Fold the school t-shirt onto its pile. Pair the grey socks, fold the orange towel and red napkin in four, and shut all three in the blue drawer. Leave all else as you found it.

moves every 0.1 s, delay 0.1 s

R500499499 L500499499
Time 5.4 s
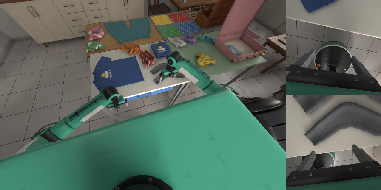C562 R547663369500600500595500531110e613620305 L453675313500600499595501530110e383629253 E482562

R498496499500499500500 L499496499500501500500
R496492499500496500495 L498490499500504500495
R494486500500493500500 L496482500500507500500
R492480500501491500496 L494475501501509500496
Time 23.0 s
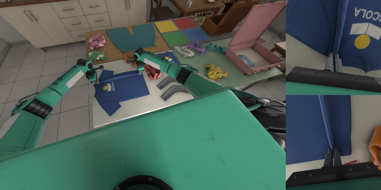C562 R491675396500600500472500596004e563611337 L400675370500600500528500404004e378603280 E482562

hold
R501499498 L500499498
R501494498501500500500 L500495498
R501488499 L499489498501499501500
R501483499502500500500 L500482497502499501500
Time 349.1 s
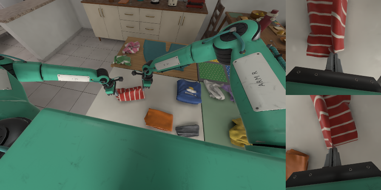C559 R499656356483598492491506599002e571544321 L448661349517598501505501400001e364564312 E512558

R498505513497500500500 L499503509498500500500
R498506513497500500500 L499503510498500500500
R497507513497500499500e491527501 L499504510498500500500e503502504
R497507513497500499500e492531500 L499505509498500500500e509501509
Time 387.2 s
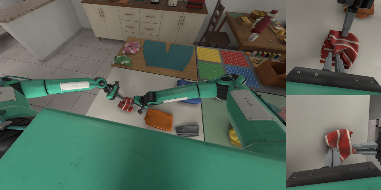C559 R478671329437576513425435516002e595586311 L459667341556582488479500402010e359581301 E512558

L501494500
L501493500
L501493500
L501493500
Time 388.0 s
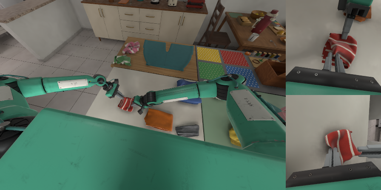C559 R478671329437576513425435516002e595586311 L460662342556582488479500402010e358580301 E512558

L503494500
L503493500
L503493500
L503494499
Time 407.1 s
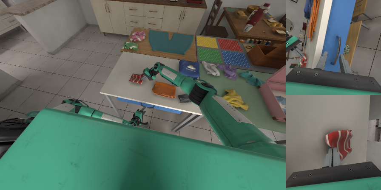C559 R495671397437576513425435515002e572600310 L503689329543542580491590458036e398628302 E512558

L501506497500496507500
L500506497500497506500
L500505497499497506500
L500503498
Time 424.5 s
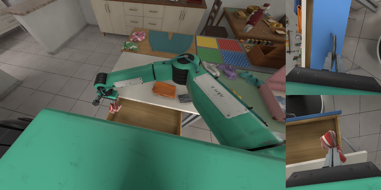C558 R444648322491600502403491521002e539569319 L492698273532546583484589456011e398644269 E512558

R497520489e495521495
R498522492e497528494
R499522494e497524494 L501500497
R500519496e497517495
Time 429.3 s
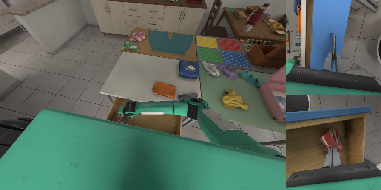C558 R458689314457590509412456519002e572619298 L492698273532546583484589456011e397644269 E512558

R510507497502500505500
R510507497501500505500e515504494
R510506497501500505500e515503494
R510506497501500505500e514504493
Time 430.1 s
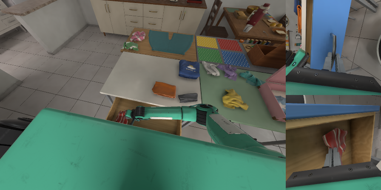C558 R466696312446583512419444517002e583623293 L492698273532546583484589456011e397644269 E512558

R510507497501500505500
R510508497501500505500
R509507498501500504500
R507506498501500503500
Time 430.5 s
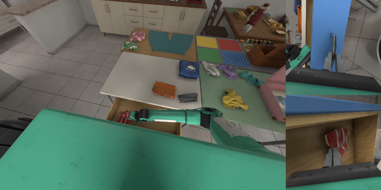C558 R470700312440579513423438516002e590626288 L492698273532546583484589456011e397644269 E512558

R505504498501500502500
R505503498
R503501499500500501500
R501500499
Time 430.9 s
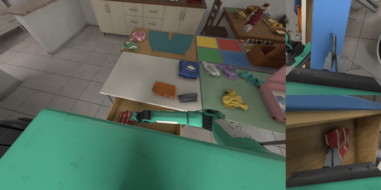C558 R472701311438577513425436516002e591626286 L492698273532546583484589456011e397644269 E512558

Re500498502
hold
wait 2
R502500499
R504500499
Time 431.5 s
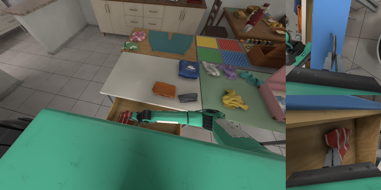C558 R472702311438577513425436516002e591626286 L492698273532546583484589456011e397644269 E512558

R506501499501500501500
R507501499
R506501499
R505501499
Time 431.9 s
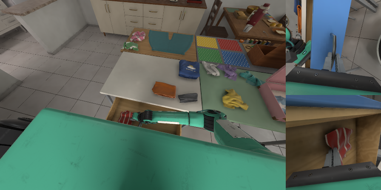C558 R474702311437576514425436516002e594626285 L492698273532546583484589456011e397644269 E512558

hold
hold
hold
hold
R501499499500500500518
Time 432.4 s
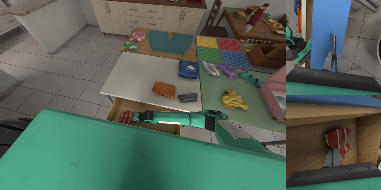C558 R475703311437576514425436516002e594626285 L492698273532546583484589456011e397644269 E512558

hold
hold
hold
hold
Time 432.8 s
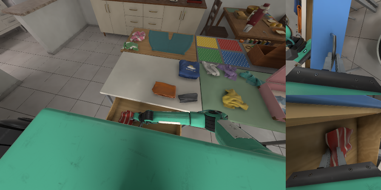C558 R475703311437577514425436516020e594626285 L492698273532546583484589456011e397644269 E512558

hold
R502497499
R504495499e505495503
R507493498e507494503
R508491497499500501503
R510487497
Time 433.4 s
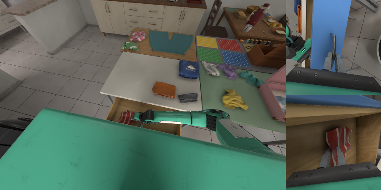C558 R477701311437576514425436516020e597624285 L492698273532546583484589456011e397644269 E512558

R511484497500500500500
R510483497500500499500
R509483497500500498504e510490504
R507482498500500498500e508489507
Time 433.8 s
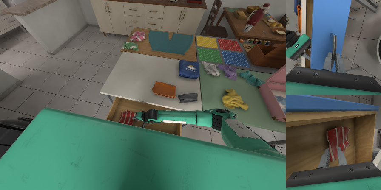C558 R481695310437577513425436516023e602622285 L491698273532546583484589456011e397644269 E512558

R507482498499500497504
R507482497499500495500
R506482497499500495500
R505484498499500495500
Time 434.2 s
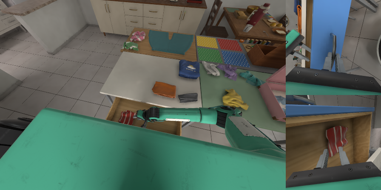C558 R485686309442581513421441517031e605616288 L491698273532546583484589456011e397643269 E512558

R504487499499500495504
R502490499499500496500
R501493499e498492508
R500496499e499494505
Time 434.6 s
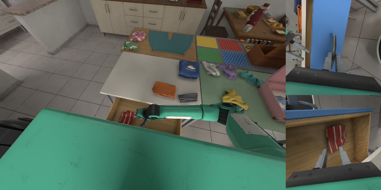C558 R486681309447584512418446518035e605614291 L491698273532546583484589456011e397644269 E512558

Re499498502
hold
R501499499
R501498499500500499500
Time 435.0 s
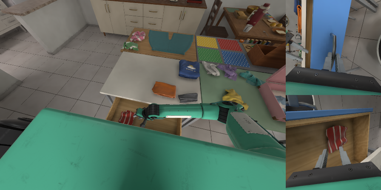C558 R486681309448584511418446518035e605612292 L491698273532546583484589456011e397644269 E512558

R504494499499500498500
R507488498499500496505
R512481499499499494500
R517476500499499492504
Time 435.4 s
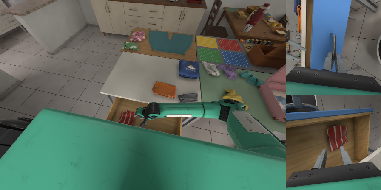C558 R488677309452587510415451519040e605611293 L491698273532546583484589456011e397644269 E512558

R523471502498500490500
R528468504497500489503e509466515
R532470508497500489500e512463513
R535474513498500489503
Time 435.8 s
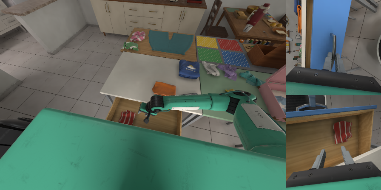C558 R501663311467594507408466520047e611596299 L491699273532546583485589456011e397644269 E512558

R536478518498500491500
R536480521498500492500
R535483524498500493500
R534486526498500494500
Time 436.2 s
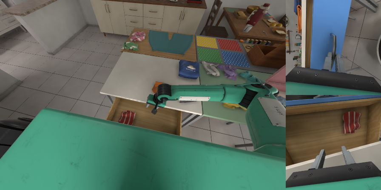C558 R516655321479598504404479520050e618584300 L491699273532546583485589456011e397644269 E512558

R534489528499500494500e512480498
R534491528499500494503e511481498
R535495528499500495500e509485497
R534499529499500496500
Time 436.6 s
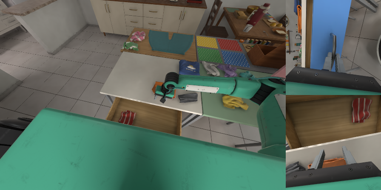C558 R530651332486599502403486521053e622577299 L491698272532546583485589456011e397644269 E512558

R534501530500500496500
R533501530500500496500
R533502530500500496500
R532503531499500496500
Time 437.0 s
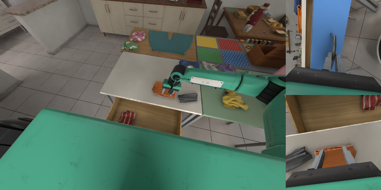C558 R546652348493600501402493520053e625573297 L491698272532546583485589456011e397644269 E512558

R531504531499500496500
R529506530500500496500
R524510526500500497500
R518514520500500497500
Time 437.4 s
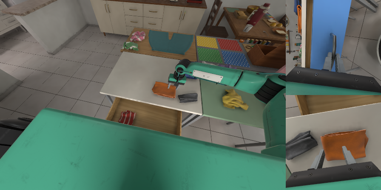C558 R559655361498600500402498520053e623574298 L491698272532546583485589456011e397644269 E512558

R513513514
R509509509
R504504504
hold
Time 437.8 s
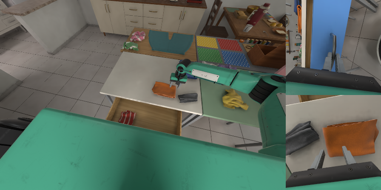C559 R563660366500600499402500521053e622575299 L491698272532546583484589456011e397644268 E512558

hold
R500499499500500499500
hold
R500501499
R501504498
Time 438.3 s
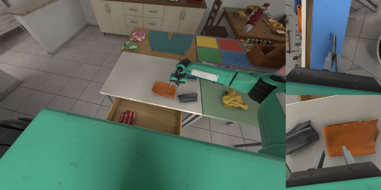C559 R563660366501600500402501520053e621576299 L491698272532546583484589456011e397644269 E512558

R501507497
R502511497
R502513497e498504500
R501513496
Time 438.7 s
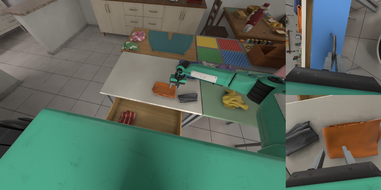C559 R563664365501600500402501520053e621578299 L491698272532546583484589456011e397643269 E512558

R501513496
R502514496501501500500
R502512497
R501508497
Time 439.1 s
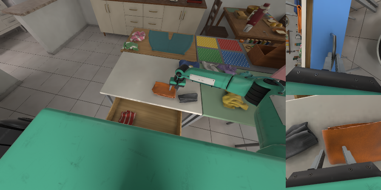C559 R564670364501600500402501521053e621580299 L491699272532546583484589456011e397644268 E512558

R500505498
R501502498
hold
hold
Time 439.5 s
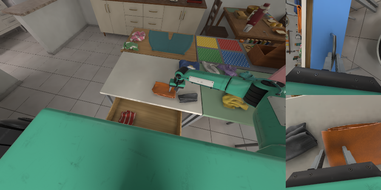C558 R564673364500600500402500521053e621581298 L491699272532546583484589456011e397644269 E512558

hold
R500500499
R500501499
R500501499
R500501499500500500497
R500501499500500500509
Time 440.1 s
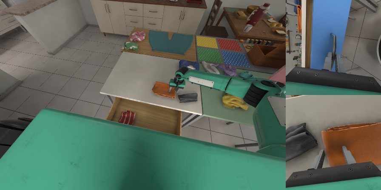C558 R564673364500600500402500521053e620582298 L491699272532546583484589456011e397644269 E512558

hold
R500501499
hold
R500501499500500500492
hold
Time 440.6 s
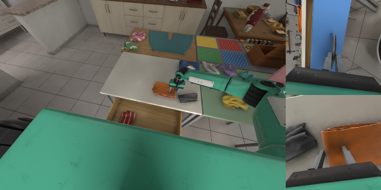C558 R564674364500600500402500521045e620582298 L491699273532546583484589456011e397644269 E512558

hold
R501501499
R501502499500500499495
hold
hold
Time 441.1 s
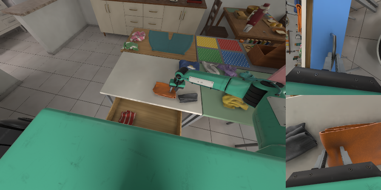C558 R564674364500600500402500521040e620582299 L491699273532546583484589456011e397644269 E512558

hold
R501501498500500500494
hold
hold
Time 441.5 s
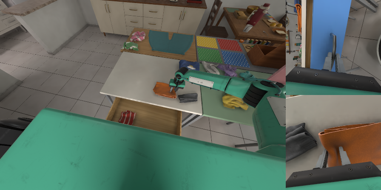C558 R564674364500600501402500521034e620582298 L491699273532546583484589456011e397644269 E512558

hold
R501502499500500499494
hold
hold
R501501499
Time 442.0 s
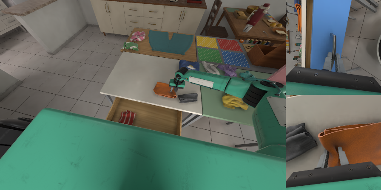C558 R564674364500600501402500521029e620582299 L491699273532546583484589456011e397644269 E512558

R501501499499500500494
hold
R501502499500500499500
hold
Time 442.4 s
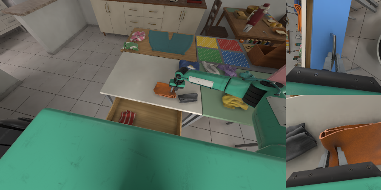C558 R564674364500600500402500521024e620582299 L491699273532546583484589456011e397644269 E512558

R501502498500500499492
hold
R501501499500500500491
R501501499500500500491
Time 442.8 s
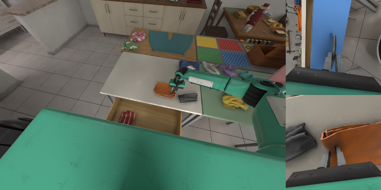C558 R564674364501600500402500521015e620582299 L491699273532546583484589456011e397644269 E512558

hold
hold
R500502499500500500493
hold
R500502499500499500493
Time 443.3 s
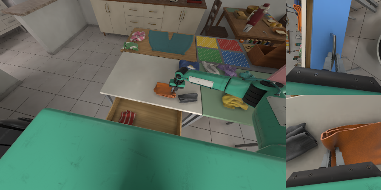C558 R564674364500600500402500522013e620582299 L491699273532546583484589456011e397644269 E512558

R500501499500499500493
R500501499500500500494
hold
hold
hold
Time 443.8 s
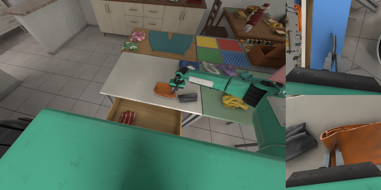C558 R564674364500600500402500521013e620582299 L491699273532546583484589456011e397644269 E512558

R500502499
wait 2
R499497499
R498494499
R497490499
R496485500
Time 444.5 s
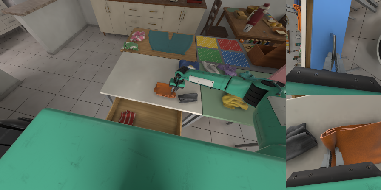C558 R563671364500600500402500521012e620581299 L491698272532546583484589456011e397644269 E512558

R495480500
R493477500
R491477501
R489478501
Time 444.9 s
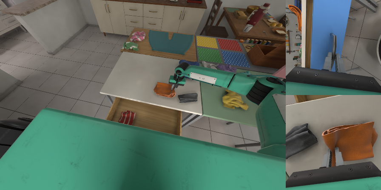C558 R560662364500600500402500521012e621577300 L491699272532546583484589456011e397644269 E512558

R488478501
R487478501
R486479501
R485480502
